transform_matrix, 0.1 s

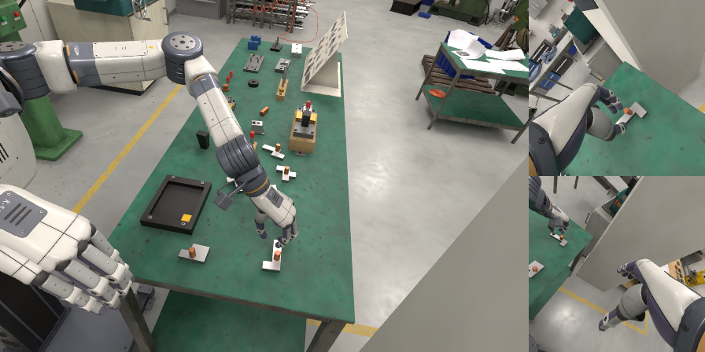R 433 -157 316, 0 0 -100, 100 0 0, 96, tips 15 -12 123, 21 106 124, 4 106 125, -13 107 122, -28 104 102. L 657 122 80, -1 0 -100, -98 22 1, 25, tips 15 -27 124, 24 -67 125, 6 -67 125, -10 -40 66, -21 -39 59. Camera 659 -319 677, -6 73 -68, 98 17 9
right matrix: 0.001 1.000 0.001 0.433 1.000 -0.001 0.000 -0.157 0.000 0.001 -1.000 0.316; gripper: 0.096; thumb: 0.015 -0.012 0.123; index: 0.021 0.106 0.124; middle: 0.004 0.106 0.125; ring: -0.013 0.107 0.122; little: -0.028 0.104 0.102
left matrix: -0.217 -0.976 -0.010 0.657 -0.976 0.217 0.003 0.122 -0.001 0.010 -1.000 0.080; gripper: 0.025; thumb: 0.015 -0.027 0.124; index: 0.024 -0.067 0.125; middle: 0.006 -0.067 0.125; ring: -0.010 -0.040 0.066; little: -0.021 -0.039 0.059

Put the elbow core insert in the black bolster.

right matrix: 0.001 1.000 0.000 0.432 1.000 -0.001 0.000 -0.157 0.000 0.000 -1.000 0.315
left matrix: -0.301 -0.954 -0.002 0.674 -0.954 0.301 -0.001 0.112 0.001 0.002 -1.000 0.063; index: 0.024 -0.066 0.126; middle: 0.006 -0.066 0.125; little: -0.021 -0.038 0.059
